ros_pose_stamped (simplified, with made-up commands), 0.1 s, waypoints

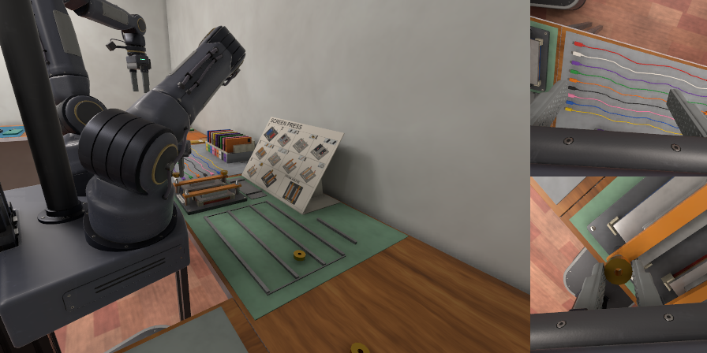R 311 204 87, 5 4 -100, 73 -68 0, 29. L 321 482 364, 0 0 -100, 0 100 0, 110. Base. Camera -60 -624 408, 66 66 -35, 72 -69 4
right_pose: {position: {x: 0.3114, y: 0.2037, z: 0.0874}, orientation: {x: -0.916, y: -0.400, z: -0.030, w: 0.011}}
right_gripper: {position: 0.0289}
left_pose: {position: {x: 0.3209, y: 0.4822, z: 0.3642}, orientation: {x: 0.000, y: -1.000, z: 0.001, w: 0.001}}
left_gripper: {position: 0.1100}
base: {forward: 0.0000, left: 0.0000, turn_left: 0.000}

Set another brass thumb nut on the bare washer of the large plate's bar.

right_pose: {position: {x: 0.3110, y: 0.2023, z: 0.0724}, orientation: {x: -0.913, y: -0.403, z: -0.057, w: 0.028}}
right_gripper: {position: 0.0191}
left_pose: {position: {x: 0.3207, y: 0.4815, z: 0.3646}, orientation: {x: 0.000, y: -1.000, z: 0.000, w: 0.000}}
base: {forward: 0.0001, left: 0.0000, turn_left: 0.001}
